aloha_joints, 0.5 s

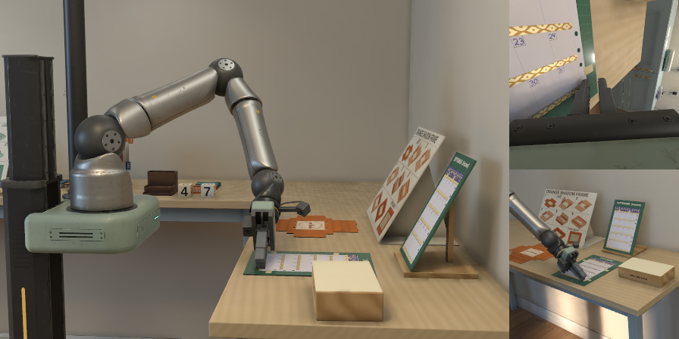R joints -47 64 -52 126 -25 20 36, 429 -166 823, -1 -81 -58, 0 -58 81, 12. Torso joints 510. Camera 545 -1538 1178, -9 99 -12, 100 9 0
[-0.822, 1.110, -0.901, 2.193, -0.429, 0.342, 0.633, 0.11, 0.510]

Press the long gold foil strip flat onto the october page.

[-0.863, 1.027, -0.950, 2.236, -0.461, 0.358, 0.594, 0.54, 0.509]
